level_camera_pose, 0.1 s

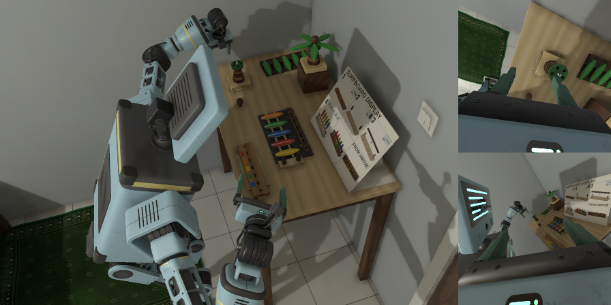R -5 943 719, 12 7 99, 91 39 -14, 110. L -160 1177 1671, -6 98 18, 92 -1 38, 73. Base. Camera 1379, -7 74 67, 99 10 0
R499736430512507599591539486110 L460794668494598518592499538073 B500500500

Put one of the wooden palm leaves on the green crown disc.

L460795668493598518592499538073 B514526480
